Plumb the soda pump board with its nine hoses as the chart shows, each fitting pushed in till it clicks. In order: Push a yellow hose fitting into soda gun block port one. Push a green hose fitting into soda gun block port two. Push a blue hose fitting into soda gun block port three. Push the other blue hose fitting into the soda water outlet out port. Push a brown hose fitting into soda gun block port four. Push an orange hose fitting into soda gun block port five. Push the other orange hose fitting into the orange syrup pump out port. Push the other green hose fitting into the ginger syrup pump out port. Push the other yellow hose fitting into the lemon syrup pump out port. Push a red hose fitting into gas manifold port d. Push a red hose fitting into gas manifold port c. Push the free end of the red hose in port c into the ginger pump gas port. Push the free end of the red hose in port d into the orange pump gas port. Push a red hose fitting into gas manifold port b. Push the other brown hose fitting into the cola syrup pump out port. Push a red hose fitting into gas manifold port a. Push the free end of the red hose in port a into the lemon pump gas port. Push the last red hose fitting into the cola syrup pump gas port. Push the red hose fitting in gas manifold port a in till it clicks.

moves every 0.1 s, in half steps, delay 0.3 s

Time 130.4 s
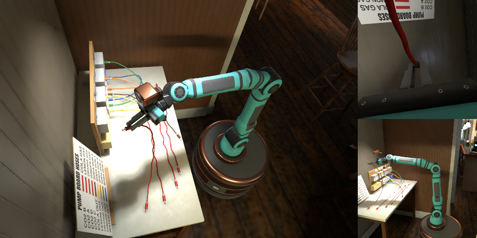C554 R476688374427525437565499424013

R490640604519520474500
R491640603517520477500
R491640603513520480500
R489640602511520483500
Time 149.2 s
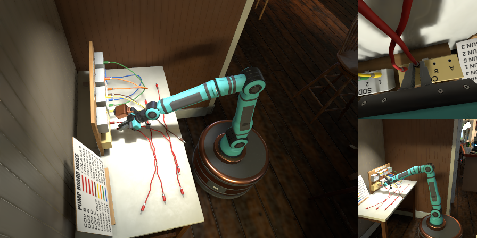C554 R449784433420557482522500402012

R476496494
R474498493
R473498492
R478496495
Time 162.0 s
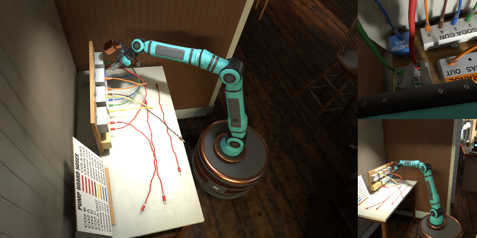C554 R429752522428567483523500403013

R476494494
R477496492
R477496492
R475496491501500503500
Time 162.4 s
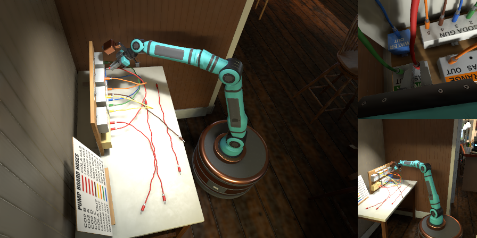C554 R426751521426565483523500403013

R474496490
R480494491
R483494493500500500500
hold
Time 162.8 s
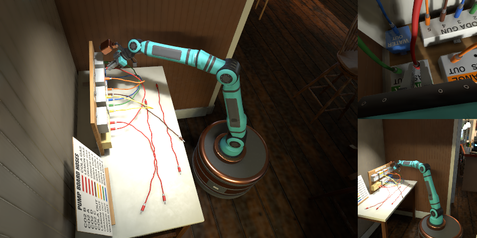C554 R422751521426565483522500403013

R491496495498498503500
hold
hold
R492496493500500504500
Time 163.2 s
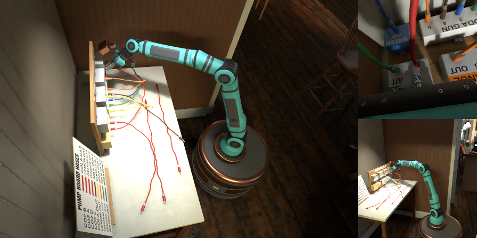C554 R421751520427567483522500402013

hold
hold
hold
R497496496
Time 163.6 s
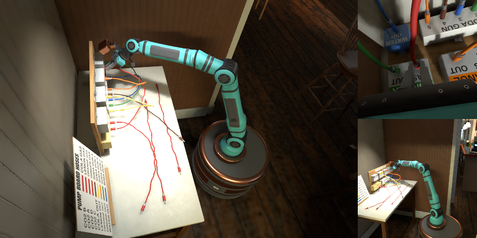C554 R421751520427566483523500403013

R502496497500500504514
hold
R504494497
hold
R509490500
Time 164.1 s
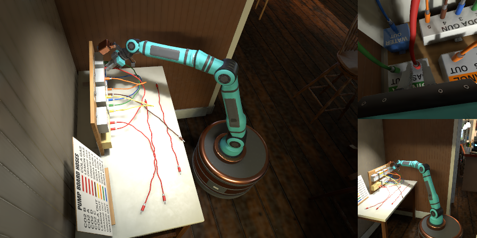C554 R420752520426565483523500403027

R523480504
R544462508500498500500
R574438511501494498500
R593426506502488497500
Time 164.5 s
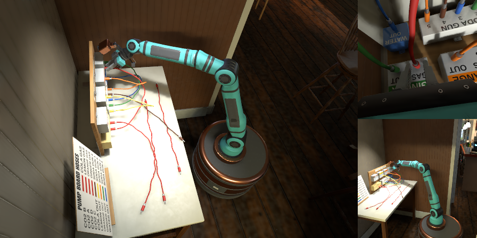C554 R422750521426565483523500403027

R597436474500484496500
R588456432501482494500
R571482393501482494500
R556500371503482495500
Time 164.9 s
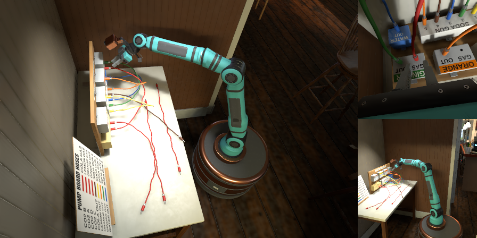C554 R435740521428566479528500404027

R548510364503482495500
R543514361501480494500
R542516363501480494500
R542516363501480494500
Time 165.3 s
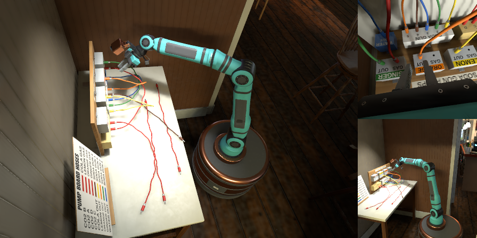C554 R445739501432568473538501407027

R542518363503482495500
R541514360503482495500
R541514360503480495500
R540516362503480495500
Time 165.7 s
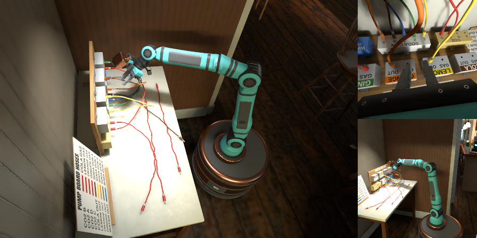C554 R452742478438571467548500412027

R542516363503480495500
R543516361503482495500
R543516361503482495500
R542516363503480495500
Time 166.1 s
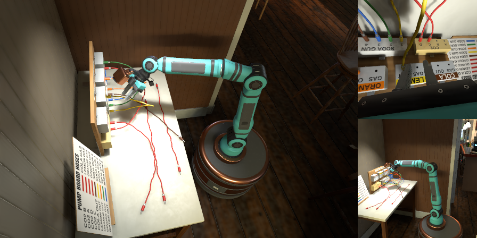C554 R458746455444574462557501418027

R542514363503480495500
R541516365503480495500
R542516363503482495500
R542516363503482495500
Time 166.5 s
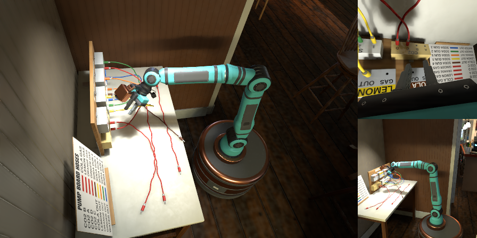C554 R465749431451576458566501425027

R542516363503482495500
R541516365502480497500
R541516365504480497500
R541516365504480497500
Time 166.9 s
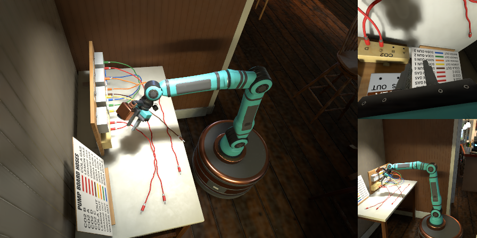C554 R471752408458579455573501432027

R541516365505480496500
R541516365503482495500
R541516365503482495500
R541516365504482497500
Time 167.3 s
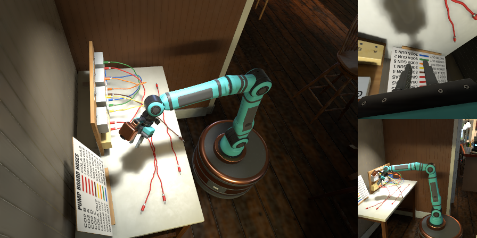C554 R478755385464581453581501441027

R541516365504480497500
R540516367504480497500
R539522368504480497500
R539534373504482497500
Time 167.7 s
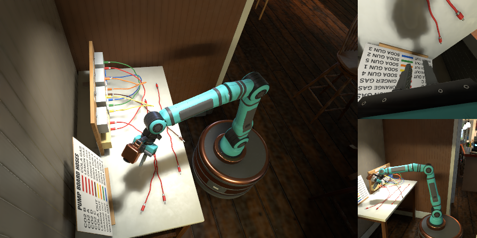C554 R484759361471583452587501450027

R536558385504482497500
R531580403504482497500
R523602430504482497500
R516612454504482497500
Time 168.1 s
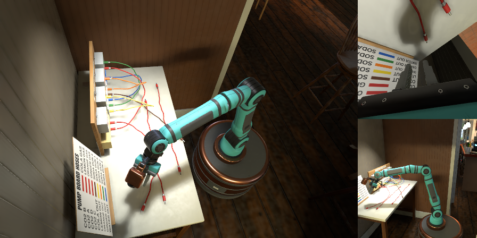C554 R491764339478585452592501460027

R512600475504486497500
R507578488501490498500
R505546496
R502520501500498500500
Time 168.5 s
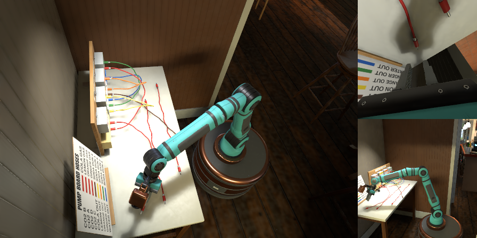C554 R494783329484586452595501469027

hold
hold
R502496501
hold
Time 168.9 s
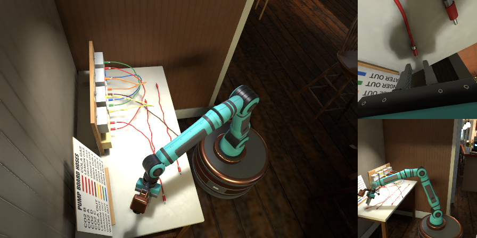C554 R494789328485587452596500471027

hold
R501496503
R500496504
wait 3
R500510500489502503500
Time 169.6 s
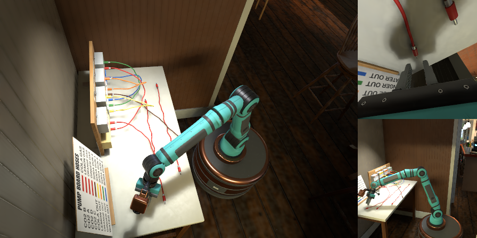C554 R494789328485587452596500471027

R498524499478502506500
R498534499468504508500
R497536498465504510500
R499536497465506510500
R499536497468506512500
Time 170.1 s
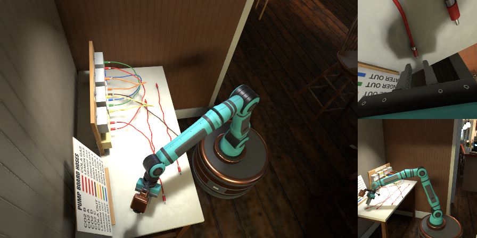C554 R494791328483583446596500471027

R498532499477504508500
R498526503
R498518503
R501510503
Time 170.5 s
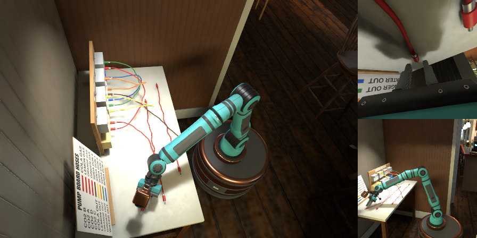C554 R493799327477568431595500468027

hold
hold
hold
R502496501500500500473
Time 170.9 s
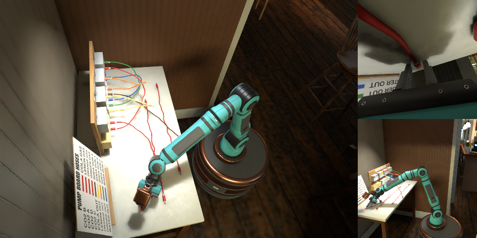C554 R493802327476567429595500468027

hold
hold
hold
R501486503
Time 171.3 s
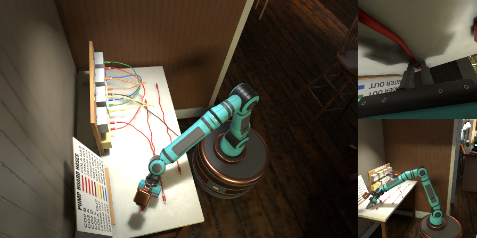C554 R493802327476567430595500468013

R500464504
R499436518500506500500
R496412541500512500500
R492402569500518500500
R490406593500520500500
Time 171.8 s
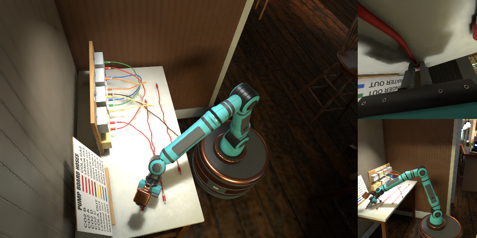C554 R493799327476567430595500468013

R487416610500520500500
R484424619502522501500
R484428624502522501500
R486430625502522501500
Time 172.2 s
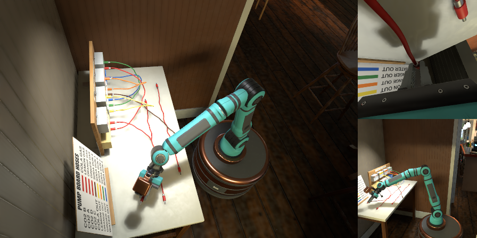C554 R492784339469567432591499458013

R486430625500522500500
R486430625500522500500
R486432625502522501500
R486432625502522501500
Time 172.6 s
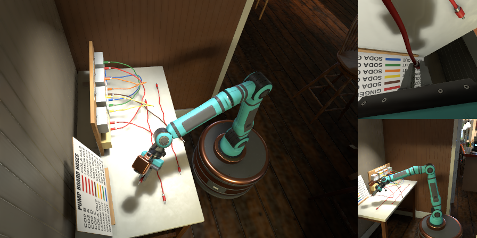C554 R489772359461567437585500447013

R485434626502522501500
R484434628502522501500
R481440629500522500500
R480448631500522500500
